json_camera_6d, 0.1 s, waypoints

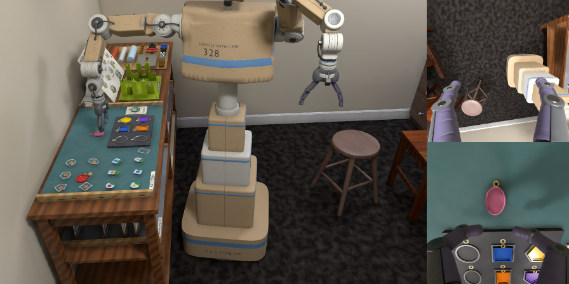R -533 -74 1877, 2 81 58, 1 -58 81, 45, tips 0 -31 130, 0 30 130. L 410 -150 1455, 2 81 58, -99 -6 11, 126, tips 0 75 146, 0 -74 147. Base. Camera 1070, -1 -82 -58
{"right": {"position": [-0.533, -0.074, 1.877], "rotation": [-1.000, 0.015, 0.018, 0.006, -0.583, 0.812], "gripper": 0.045, "thumb": [0.000, -0.031, 0.130], "index": [0.000, 0.030, 0.130]}, "left": {"position": [0.410, -0.150, 1.455], "rotation": [-0.122, 0.577, -0.807, -0.992, -0.058, 0.109], "gripper": 0.126, "thumb": [0.000, 0.075, 0.146], "index": [0.000, -0.074, 0.147]}, "base": [0.000, 0.000, 0.000]}

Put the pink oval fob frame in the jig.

{"right": {"position": [-0.569, -0.050, 1.886], "rotation": [-1.000, 0.000, 0.021, 0.017, -0.581, 0.814], "gripper": 0.044, "thumb": [0.000, -0.031, 0.130], "index": [0.000, 0.030, 0.130]}, "left": {"position": [0.410, -0.150, 1.455], "rotation": [-0.122, 0.577, -0.808, -0.992, -0.059, 0.108], "gripper": 0.126, "thumb": [0.000, 0.075, 0.146], "index": [0.000, -0.074, 0.147]}, "base": [0.000, 0.000, -0.001]}
